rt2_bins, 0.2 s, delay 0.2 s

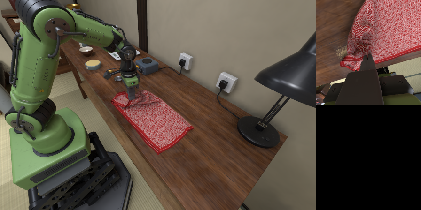R 378 -28 847, 0 0 -100, -18 -98 0, 2. Camera 132 -516 1295, 47 56 -68, 78 -62 3

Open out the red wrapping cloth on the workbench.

0 133 134 130 128 128 116 242
